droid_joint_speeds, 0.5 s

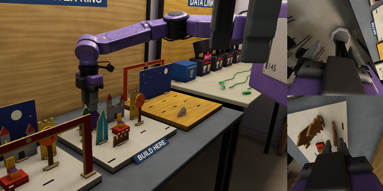R joints 91 39 72 61 72 90 129, 628 -315 942, 0 0 -100, 72 -70 0, 30. L joints 151 56 62 119 88 120 -164, 369 210 1241, 0 0 -100, 0 -100 0, 94. Torso joints 820. Base. Camera 522 531 1283, -10 -94 -33, -100 9 4

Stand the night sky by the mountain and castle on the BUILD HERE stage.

[0.14, 0.11, -0.02, 0.13, -0.02, 0.12, -0.03, 0.69, 0.00, 0.00, 0.00, 0.00, 0.00, 0.00, 0.00, 0.00, 0.000, 0.000, 0.000, 0.000]
